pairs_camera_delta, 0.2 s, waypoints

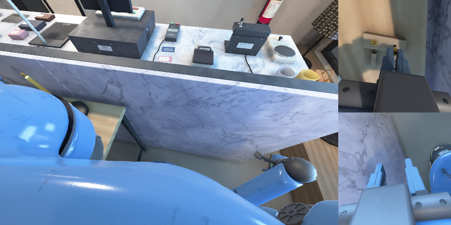R 480 262 604, 26 34 90, -36 90 -24, 39. L -780 -81 607, -9 45 89, 48 -76 44, 7. Base. Head 18 60. Camera 1397, 0 -50 -87

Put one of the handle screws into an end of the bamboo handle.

R: position x=-1 y=+0 z=+1 rotation rx=+0.5 ry=-0.2 rz=+0.1 | L: position x=+0 y=-5 z=-9 rotation rx=+0.1 ry=-0.1 rz=+0.0 grip=-7 | base forward=+0 left=+0 turn_left=+0.0 | head pan=-0.1 tilt=+0.0
